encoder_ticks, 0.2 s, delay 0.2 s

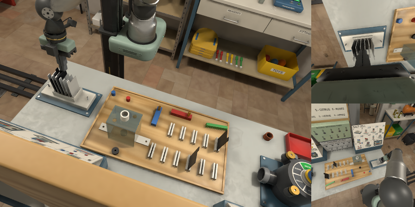R joints 61 34 -69 114 47 56 119, -137 -436 166, 2 -13 -99, 100 -3 3, 1. Torso joints 575. Base. Camera 296 -895 757, -7 59 -81, 95 28 13
2742,2439,1268,3345,2581,2680,3400,1,575,0,0,2048

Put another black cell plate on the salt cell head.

2751,2448,1280,3349,2594,2671,3391,0,575,0,0,2048
